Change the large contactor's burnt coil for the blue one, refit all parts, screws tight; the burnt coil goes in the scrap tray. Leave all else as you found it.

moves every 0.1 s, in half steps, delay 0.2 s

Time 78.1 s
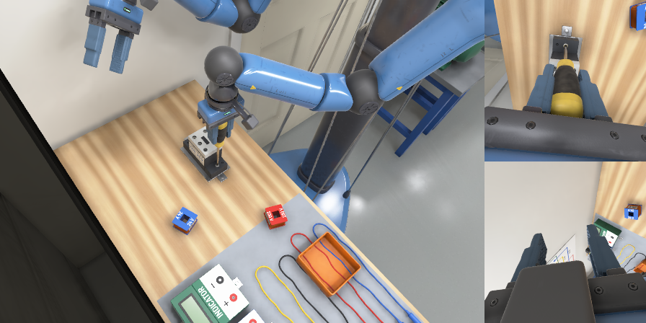C558 R444638383478566429548571551056e514649452 L504688382500600500431500427030e581647389

L500504500501388498500
L500504500500390500500
L500504500500390500500
L500504500500390500500
L500506500502390501500
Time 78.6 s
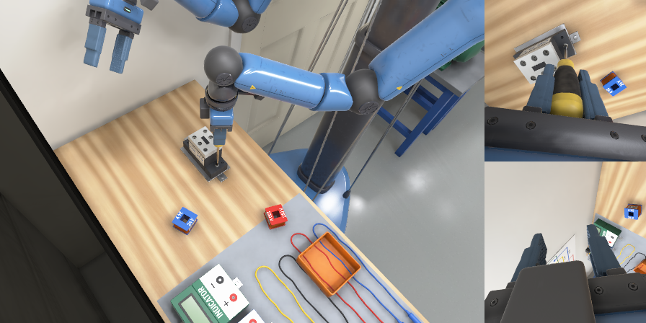C558 R444638383478566429548571551056e514649452 L503688382500600500528500404030e581646389

L501506498502390501500
L500504500500390500500
L500504500500390500500
L502504501500390500500
L502504499500388500500
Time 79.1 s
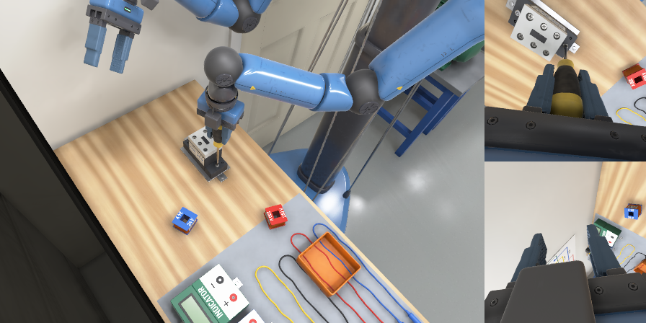C558 R445638383478566429548571551056e514649452 L503688382500600500594500465030e581646388

L502506499500390500500
L502506499500390500500
L502504499500388500500
L502506501500390500500
L502506501500398500500
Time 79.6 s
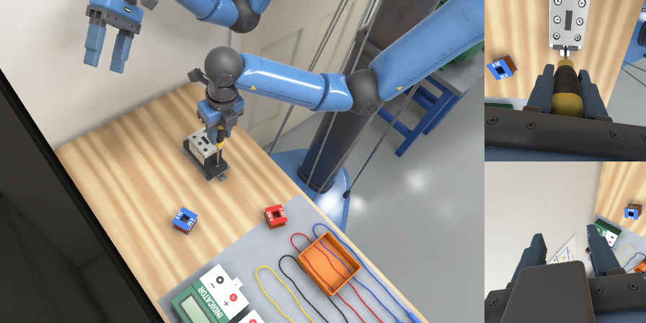C558 R445638383478566429548571551056e514649452 L503688382500600500570500571030e581647388

L502506501500436500500
L500506500500476500500
hold
hold
L502500499
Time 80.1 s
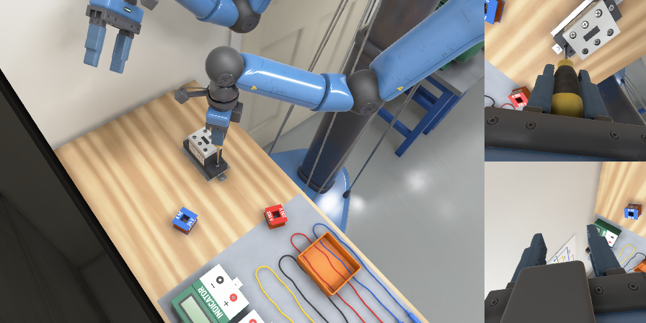C558 R445638383478566429548571551056e514649452 L503688382500600500518500598030e581647388

L502494499500506500500
L500494500500546500500
L500496500500586500500
L500498500500604500500
L500498500500608500500
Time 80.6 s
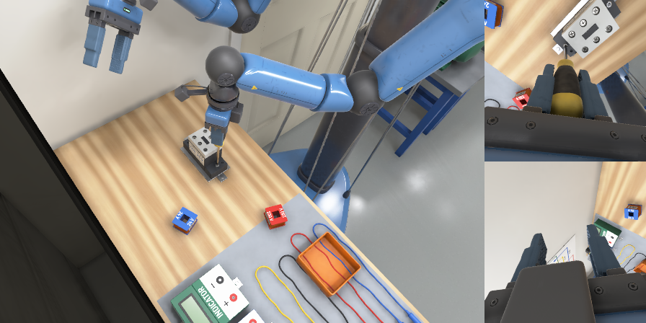C558 R444638383478566429548571551056e514649452 L503687382500600500542500591030e581647388

L499498502500608500500
L499498502500608500500
L499498502500608500500
L499500502500608500500
L500500500500608500500
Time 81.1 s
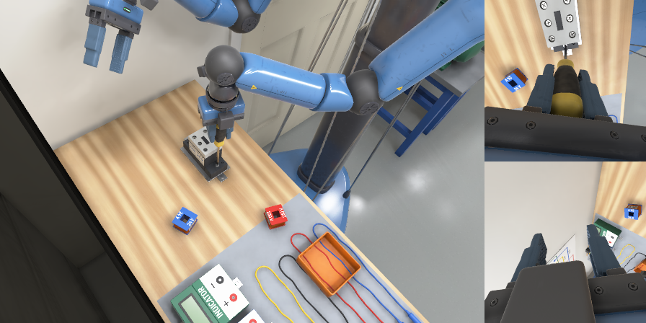C558 R444638383478566429548571551056e514649452 L503687382500600500598500521030e581647388

L502498501500608500500
L502498501500608500500
L501500502500608500500
L501500502500608500500
L502500501500608500500
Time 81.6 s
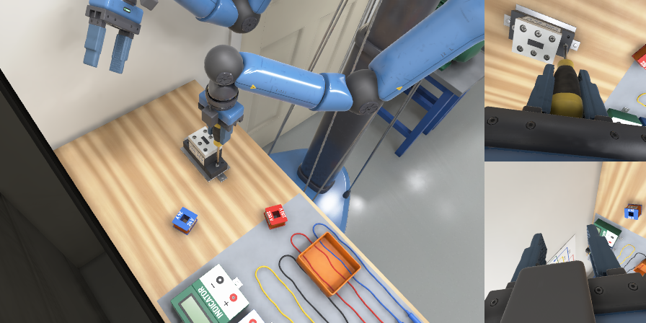C558 R444638383478566429548571551056e514649452 L503687382500600500568500426030e581646388

L502498501500608500500
L502498501500608500500
L500498500500608500500
L500500500500608500500
L502500499500608500500
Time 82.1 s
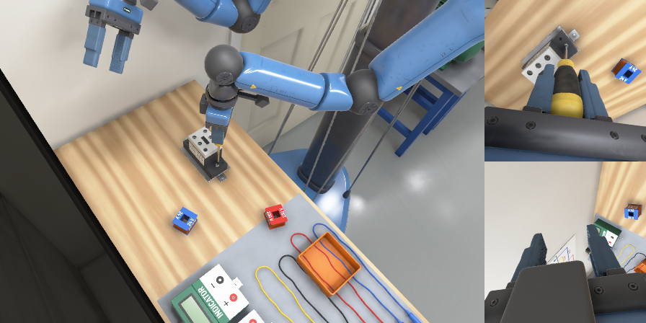C558 R444638383478566429548571551056e514649452 L504687382501600500470500404030e581646389

L502500499500608500500
L502498501499608502500
L500498500499608502500
L501498498500608500500
L501500498500600500500
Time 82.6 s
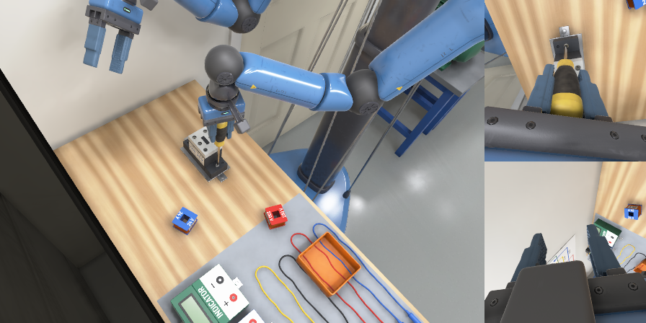C558 R444638383478566429548571551056e514649452 L504687382500600500403500477030e581647389

L500506500500562500500
L500510500500514500500
L502508501500456500500
L502508501500412500500
L502508501501394498500
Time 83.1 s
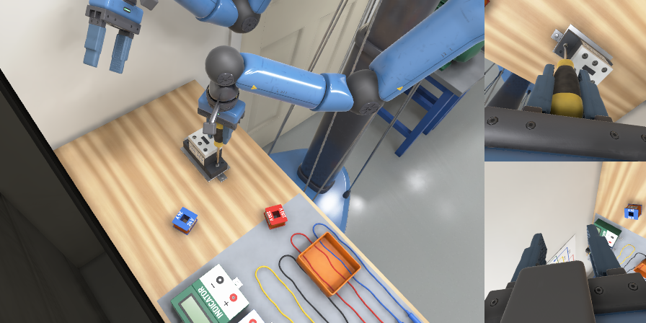C558 R444638383478566429548571551056e514649452 L504687382500600500410500543030e581647388

L500506500501390498500
L500506500501390498500
L501506502501390498500
L502506501500390500500
L500506500500390500500
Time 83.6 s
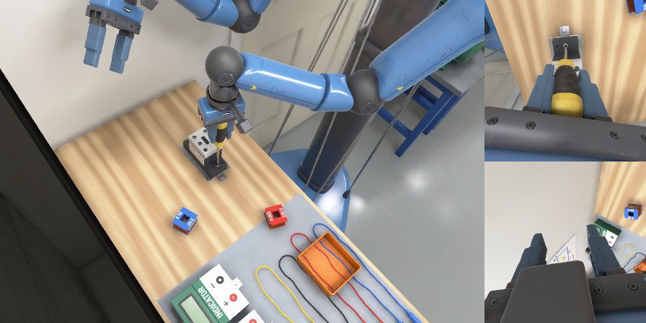C558 R444638383478566429548571551056e514649452 L504688382500600500412500452030e581647388

L500506500501390498500
L500506500501390498500
L500504500500390500500
L500504500500388500500
L500504500500390500500
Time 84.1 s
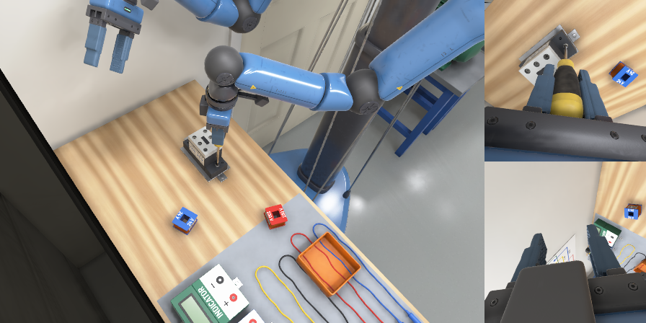C558 R445638383478566429548571551056e514649452 L503688382500600500497500400030e581646389

L500504500502390501500
L501504498502390501500
L501504498500390500500
L502504501500390500500
L502504501500390500500
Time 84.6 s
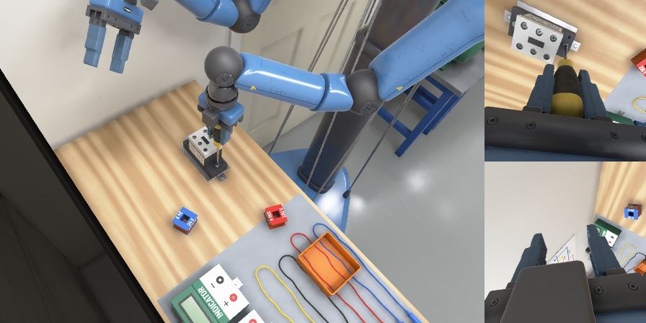C558 R445638383478566429548571551056e514649452 L503688382500600500585500447030e581646388

L502504499500390500500
L502504499500390500500
L502504499500390500500
L500504500500390500500
L500504500500390500500
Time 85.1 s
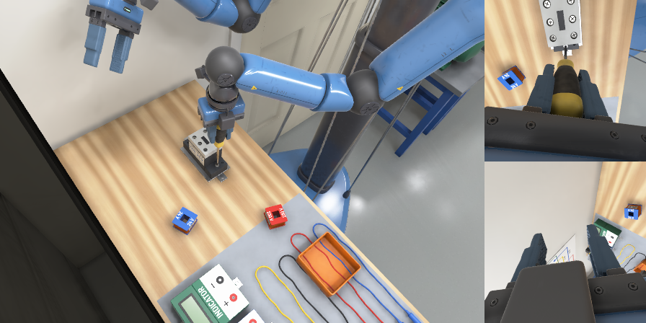C558 R444638383478566429548571551056e514649452 L503688382499600500589501546030e581647388

L502504501500396500500
L502504499500436500500
L502504499500478500500
hold
L500504500500498500500
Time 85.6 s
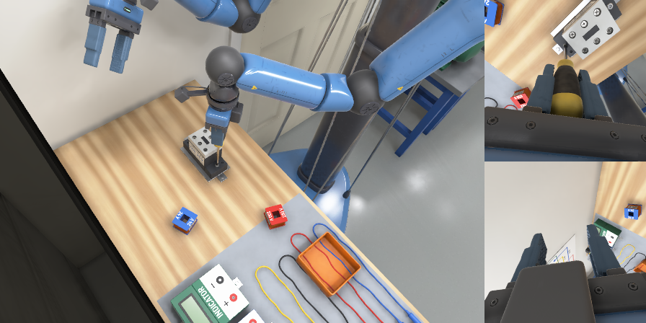C558 R444638383478566429548571551056e514649452 L504688382499600500519500598030e582647388

hold
L500502500
L500490500
L497478495
L479470478500496500500
L462470457501494498500
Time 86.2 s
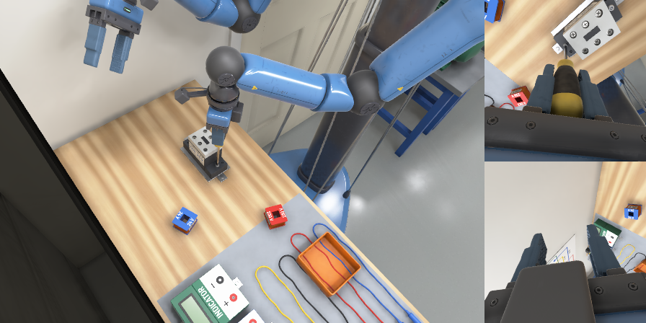C558 R444638383478566429548571551056e514649452 L504687382499600500518500598030e581647388

L445476442500492500500
L437482432500492500500
L436486429500490500500
L434486429500490500500
L435486431499492502500
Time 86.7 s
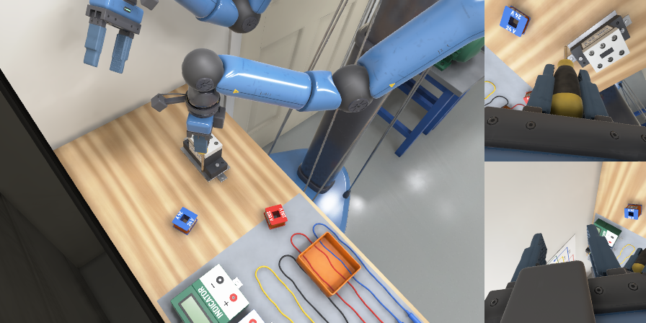C558 R444638383478566429548571551056e514649452 L492680369500600500513500599030e569638382

L439484434499492502500
L453488450498494501500
L469492467498496501500
L486496484
hold
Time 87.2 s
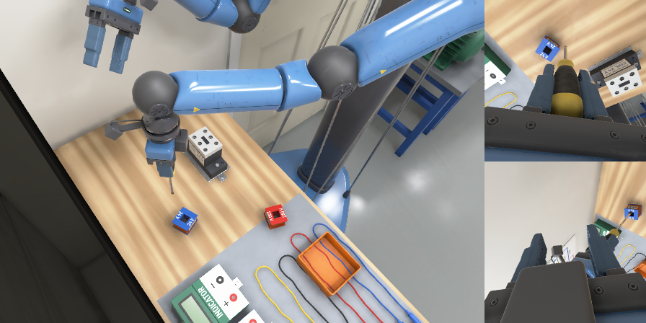C558 R444638383478566429548571551056e514649452 L475677351501600500505500600030e551615372

hold
B500501501
B501509511
B503523528
L504498493502500501500 B505536544
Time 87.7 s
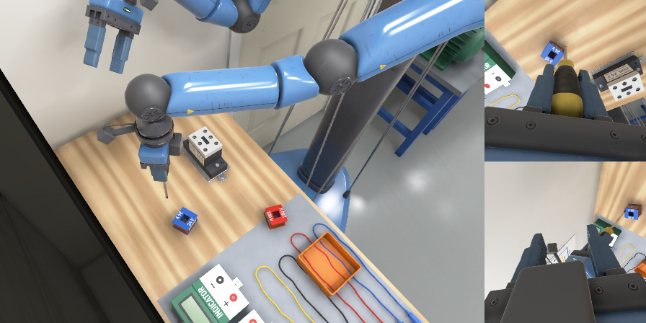C558 R445638383478566428548571551056e514649452 L474677349500600500504500600030e551615371

B505542550
B504539545
B503527532
B501510513
hold
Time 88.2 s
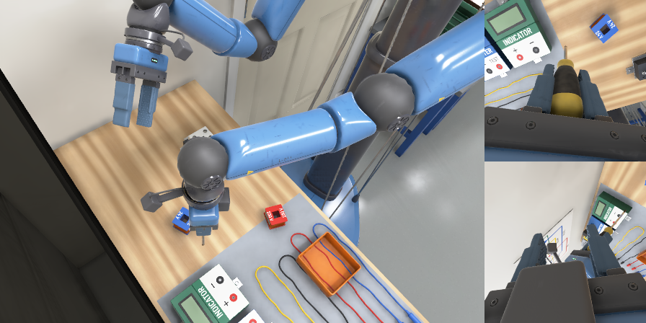C558 R468638345489567426540571558056e525649425 L501677316500600501489499599030e574614350

hold
L483500516
hold
hold
hold
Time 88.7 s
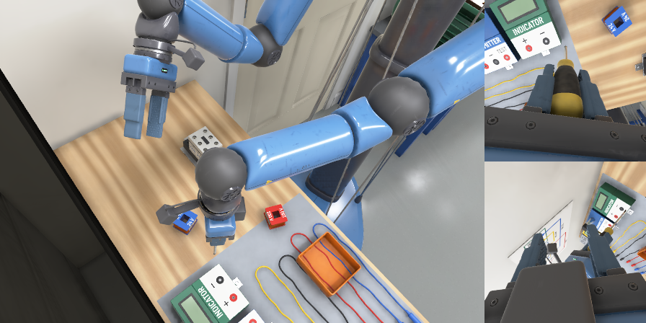C558 R468638345490566425539572558056e527649422 L503676316501600499487501599030e577614348

hold
hold
hold
R496516522504492507526 B500500500
R509534527511480520500 L500500500
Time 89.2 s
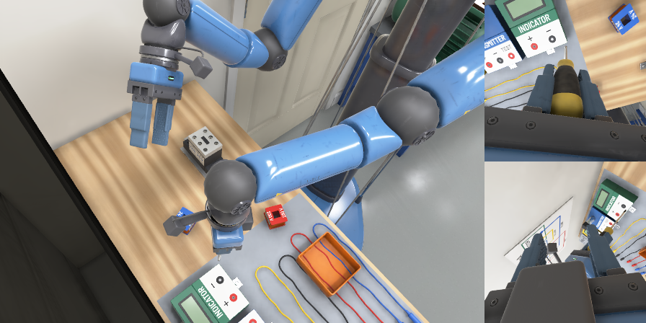C558 R473637340490567426538571559056e528649420 L507677312500600500486499599030e578614347

R526554536521462537500
R534570550530446549500
R530576560534434552500
R523576564534426552500
R520572565535422548500
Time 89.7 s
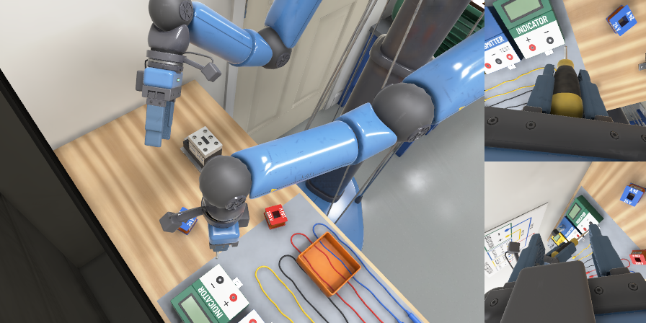C558 R477652351492577436493563577075e535653427 L506677312500600500486500599030e578614347

R519568561536420545500
R521566555535416540500
R526566552534414536500
R526564552533412531500
R525564556532410527500
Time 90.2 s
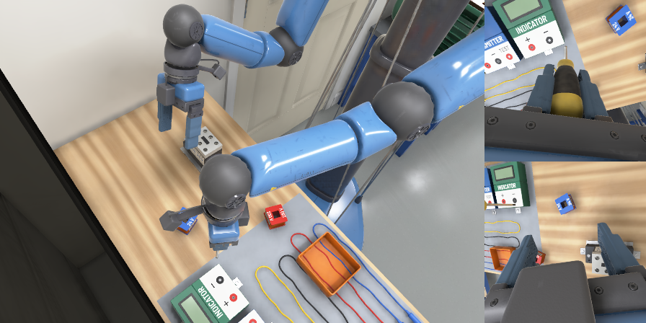C558 R481670367495590457424525561082e542655431 L506677313500600500487500599030e578614348

R524568560532408521500
R523570564531408516500
R524574566528410511500
R527572563528418505500
R522556549520440503500
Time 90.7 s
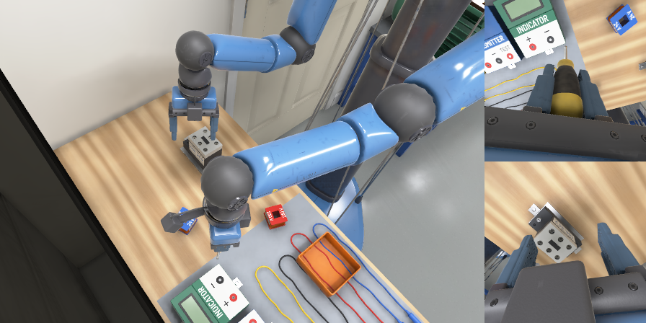C558 R489691384499599487404495473082e552658438 L506677313500600500487500599030e578614347

R514538533512462501500
R508520517506482500500
hold
hold
R500498500500500500500
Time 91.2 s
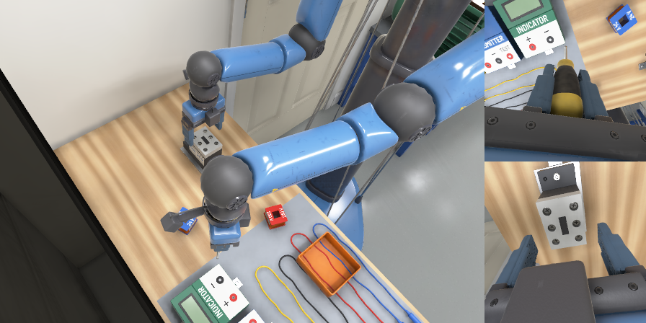C558 R493702394500600500423500436082e556658441 L506677313500600500487500599030e578614347

R500500500
R500516500
R500534500
R500552500
R500562500
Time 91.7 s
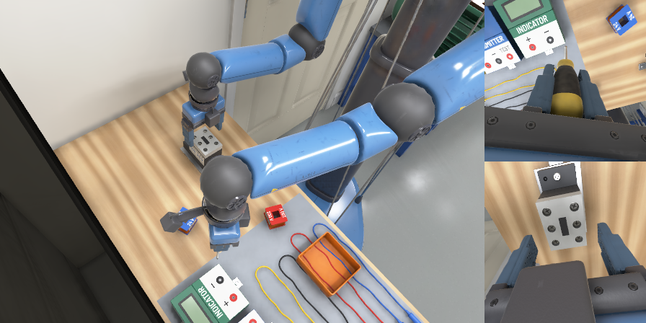C558 R493704394500600501423501436082e556658441 L506677313500600500487500599030e578614348

R500548500
R502528501
R502512501
hold
hold
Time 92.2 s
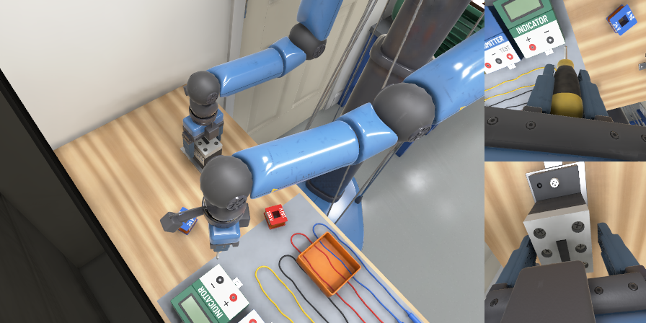C558 R493717394500600501423501436082e557658442 L506677313500600500487500599030e578614348

hold
R500500500
R500500500498500499460
R500500500498500499460
R500498500500500500460
R500498500499500502460
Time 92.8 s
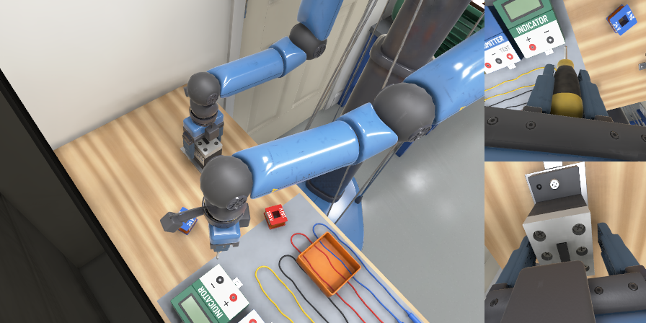C558 R493717394500600500423500436082e557658442 L506677313500600500487500599030e578614347

R500500500499500502460
R500500500500500500490
R500494500500500500490
R500486500500500500490
R500484500
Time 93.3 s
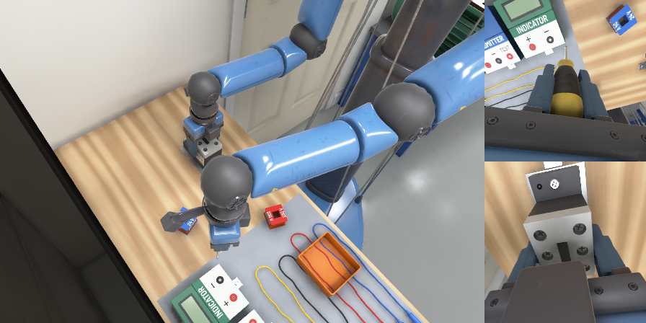C558 R493717394500600500423500436063e558658442 L506677313500600500487500599030e578614347

R500488500
R502492501
hold
hold
R500496500
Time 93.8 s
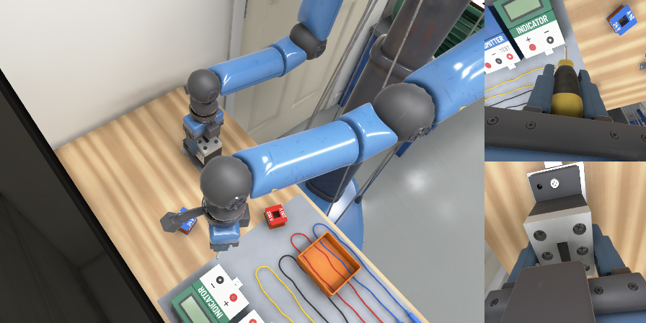C558 R493715394500600500423500436063e558658442 L506677313500600500487500599030e578614348

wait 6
R502496499
hold
hold
hold
R502480501
R500460500
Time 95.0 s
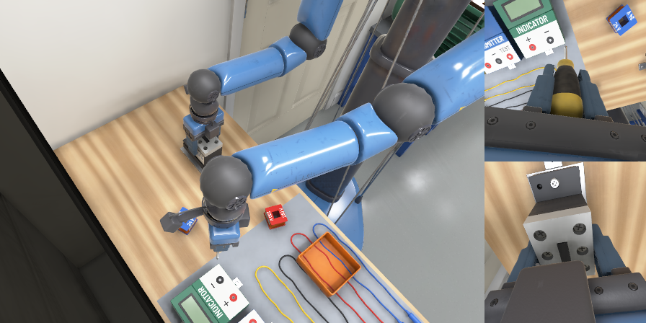C558 R493715394500600500423500436063e558658442 L506677313500600500487500599030e578614348

R500448500
R496444499
R475458491
R449480482
R424498474
